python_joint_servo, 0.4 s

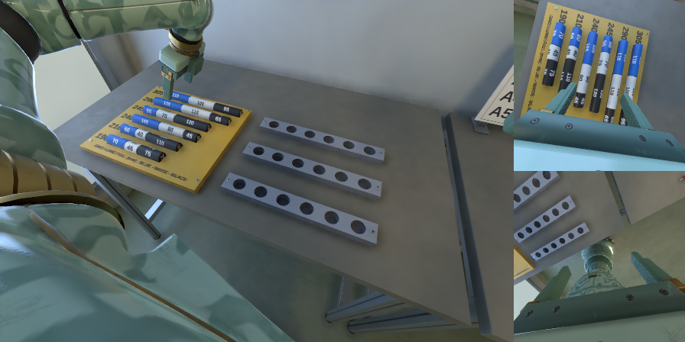R joints 138 29 -93 101 -95 122 -148, 399 -100 354, 0 0 -100, 0 -100 0, 110. L joints 123 74 -115 98 121 -128 -9, 438 541 155, -11 43 -90, 97 25 0, 80. Torso joints 293. Base. Head 38 52. Camera 143 46 471, 49 38 -79, 61 -79 0
right.servo_j([2.413, 0.500, -1.623, 1.766, -1.661, 2.134, -2.579])
right.gripper.move(0.110)
left.servo_j([2.143, 1.294, -2.008, 1.713, 2.103, -2.240, -0.157])
left.gripper.move(0.080)
torso.move(0.293)
base.move(0.000, 0.000, 0.000)
head.move(0.661, 0.906)

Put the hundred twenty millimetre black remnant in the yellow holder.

left.servo_j([2.217, 1.338, -1.965, 1.685, 2.228, -2.311, -0.191])
head.move(0.660, 0.906)
